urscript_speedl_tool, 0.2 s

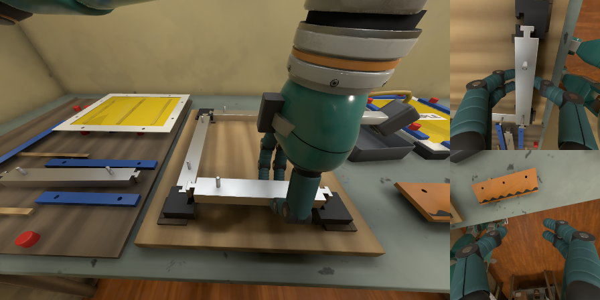R 468 47 50, 0 100 0, 98 0 -19, 59, tips 0 -39 146, 12 38 147, -12 38 147. L 69 178 119, -2 100 5, -5 4 -100, 24, tips 0 20 144, 12 -21 145, -12 -20 145. Base. Head 12 41. Camera 247, 0 66 75, 100 0 0

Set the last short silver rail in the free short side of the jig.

speedl(in_tool([0.000, 0.000, 0.000, 0.00, 0.00, 0.00]), a=5) # right
rq_move(133) # right
set_thumb([0.000, 0.000, 0.000]) # right
set_index([0.000, 0.000, 0.000]) # right
set_middle([0.000, 0.000, 0.000]) # right
speedl(in_tool([0.001, -0.001, 0.005, 0.00, 0.00, 0.00]), a=5) # left
rq_move(237) # left
set_thumb([0.000, 0.000, 0.000]) # left
set_index([0.000, 0.000, 0.000]) # left
set_middle([0.000, 0.000, 0.000]) # left
set_base([0.000, 0.000, 0.00])
set_head([0.00, 0.00])
